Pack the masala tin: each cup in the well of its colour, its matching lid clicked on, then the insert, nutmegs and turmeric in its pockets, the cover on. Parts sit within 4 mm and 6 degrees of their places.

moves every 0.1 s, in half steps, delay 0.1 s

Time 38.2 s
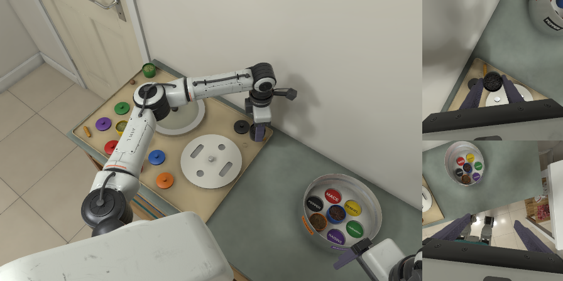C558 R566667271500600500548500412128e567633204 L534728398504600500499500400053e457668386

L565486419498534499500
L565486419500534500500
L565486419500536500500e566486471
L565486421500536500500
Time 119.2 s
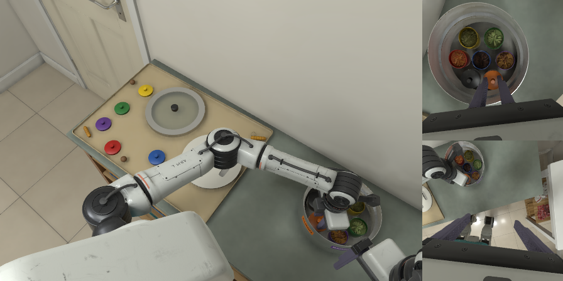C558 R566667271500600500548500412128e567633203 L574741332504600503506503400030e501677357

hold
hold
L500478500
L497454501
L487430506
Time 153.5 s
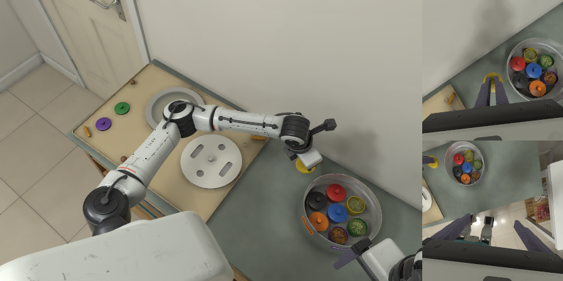C558 R566667271500600500548500412128e567633203 L574724367535592516540500408012e477677378

L588494438501518498500
L588494438501520498500
L586496440501524498500
L583498441501524498500
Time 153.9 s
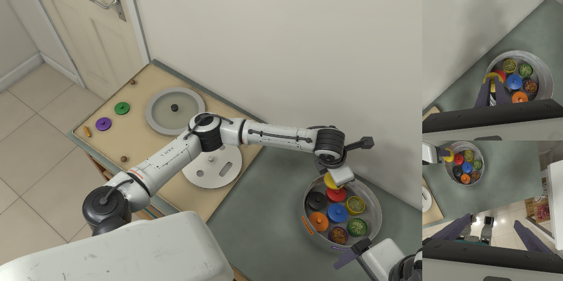C558 R566667271500600500548500412128e567633203 L591723355537592510527500404012e494675365

L573500450499514497500
L559504460
L541506475
L524508485
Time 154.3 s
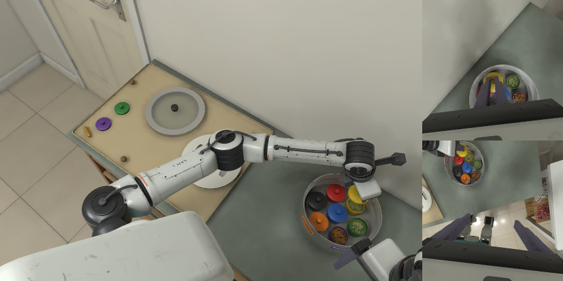C558 R566667270500600500548500412128e567633203 L605724346538592508521500402012e505673352

L511506493
hold
L502502501
hold
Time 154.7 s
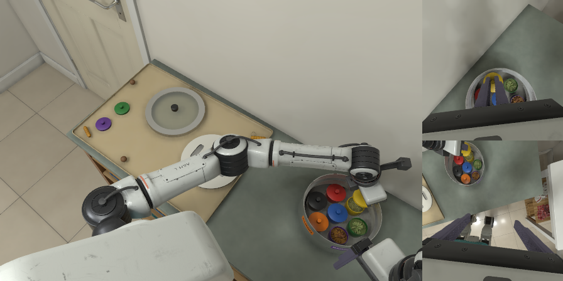C558 R566667271500600500548500412128e567633203 L606724346539592508521500402012e506673350

L500500500
hold
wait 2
L500518500
L499538502e499514502
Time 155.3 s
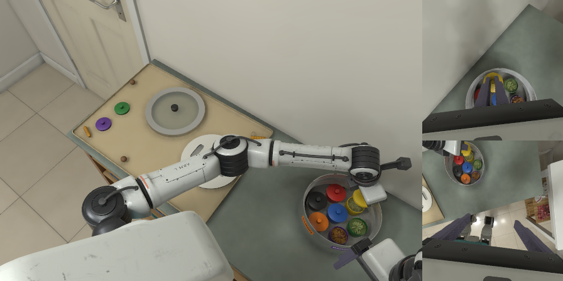C558 R566667271500600500548500412128e567633203 L606726346538592508521499402012e506674350

L499552502e499520502
L500556500e500522500
L500548500e501524498
L500534500e498518499
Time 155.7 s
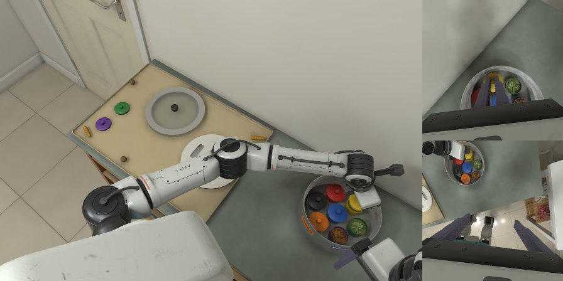C558 R566667271500600500548500412128e567633203 L606737346538592508521500402012e505679350

L500526500
L500520500
L500512500
hold
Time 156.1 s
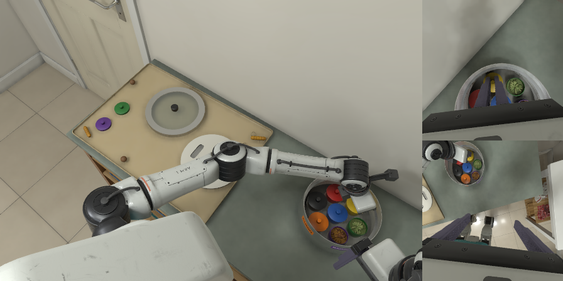C558 R566667270500600500548500412128e567633203 L606740346539592508521500402012e505680350

hold
L500512500499500502500
hold
hold
L500506500
